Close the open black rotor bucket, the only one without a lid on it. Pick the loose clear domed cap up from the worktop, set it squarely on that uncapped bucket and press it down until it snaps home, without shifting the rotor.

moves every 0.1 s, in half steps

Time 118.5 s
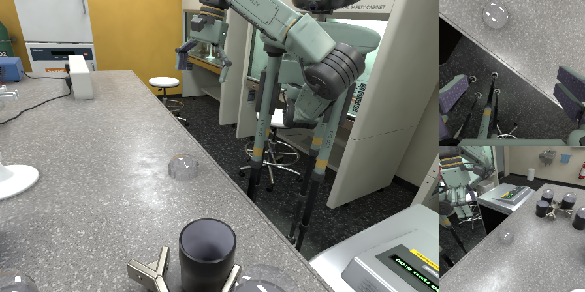C527 R488535433485599494409488541120e563520394

hold
R499504494498502500500
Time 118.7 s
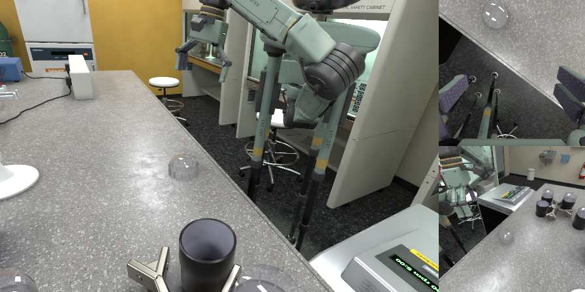C527 R488535433485599494410488541120e563520394

R498512486496506501500
R495526470492510503500
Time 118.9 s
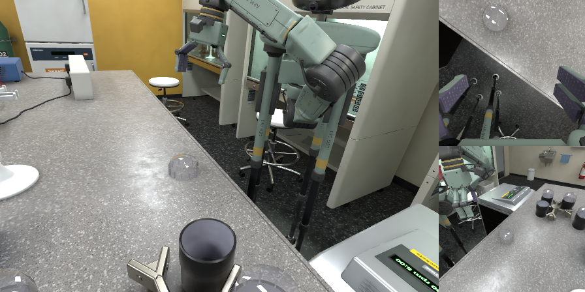C527 R488536432484599493410489543120e564521393

R490540453488516504500
R488552439485522505500
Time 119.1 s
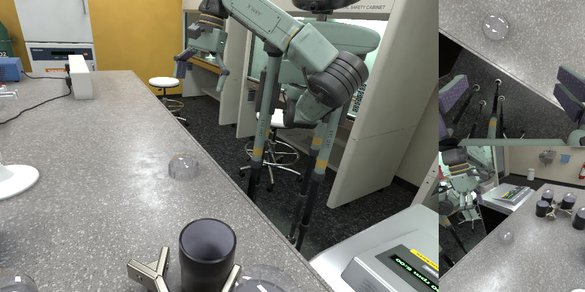C527 R487542426482598489414490550120e565524391

R485562432483526505500
R485568432483528507500e538544474
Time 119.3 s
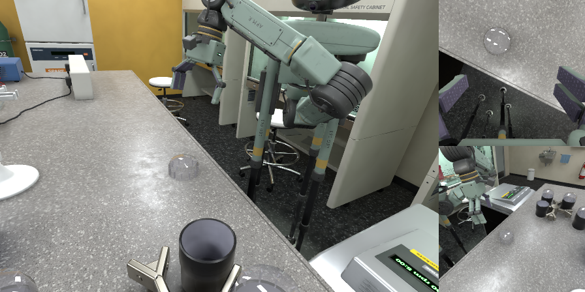C527 R485549418479597485419491558120e567529388

R487572435481528507500e547536478
R488572439481528507500e543540481
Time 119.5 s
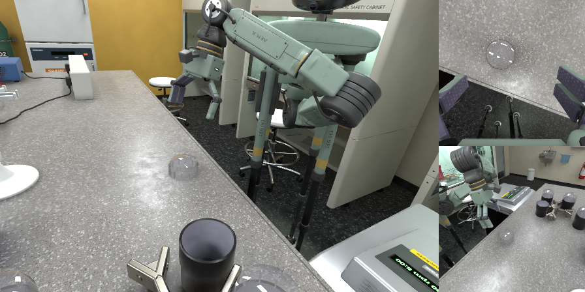C527 R484556412475595481426494567120e572533386

R489572447483526507500e535548480
R491568455485524507500e529552481
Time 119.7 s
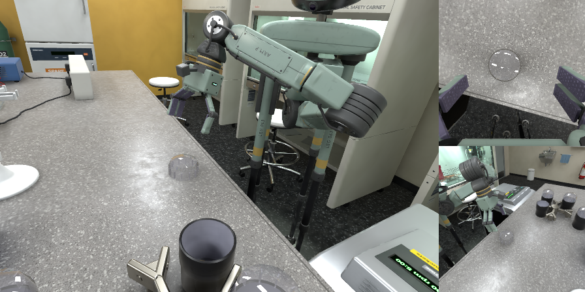C527 R483564406471593478433496574120e576538384

R493556467487520504500e524544484
R495542479490514504500
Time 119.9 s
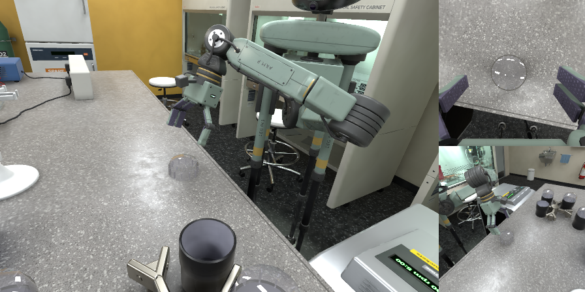C527 R482569403468592476438499579120e578543382

R498528486494508503500
R501516492496504501500
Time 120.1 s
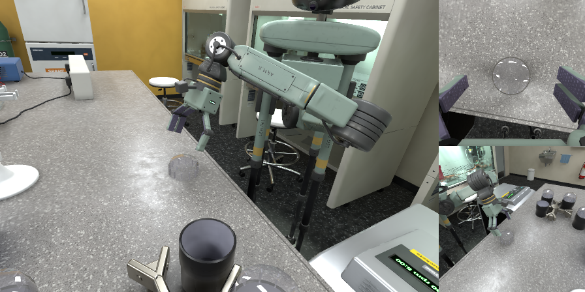C527 R482572402466591475440500580120e580546381

R500506498
hold
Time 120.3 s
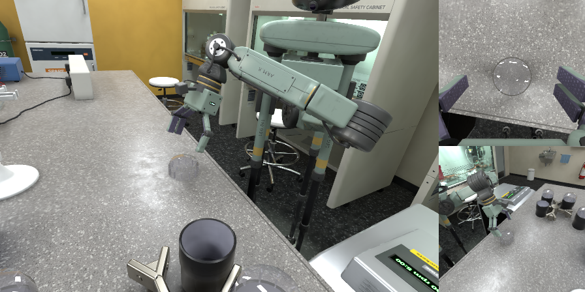C527 R482572402467591475440500580120e580546381

hold
R500500500500500502483
R498508498
